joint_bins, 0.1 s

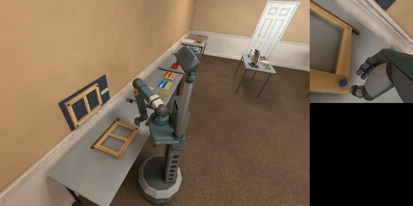R joints 54 66 136 -58 0, 275 -269 75, 0 0 -100, 59 -81 0, 27, tips 15 26 124, 21 68 125, 4 68 125. Torso joints 786. Base. Camera 206 870 1268, -8 -79 -61, -100 7 4

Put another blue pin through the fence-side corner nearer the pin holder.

142 126 126 132 128 71 128 128 128 128 128 128 128 128 128 128 128 128 128
